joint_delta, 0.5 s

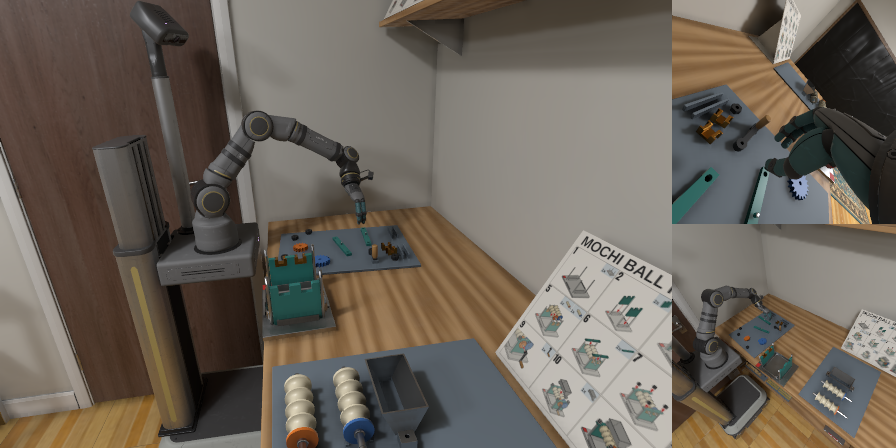R joints -19 34 -9 88 -40 73 118, 518 -29 939, 1 -12 -99, 0 -99 12, 25, tips 13 20 105, 20 58 105, 6 58 105. Torso joints 522. Base. Camera 311 -1196 1391, 10 93 -37, 99 -13 -5

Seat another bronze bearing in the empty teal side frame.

R522689489229501577443500t500500500i500500500m500499500
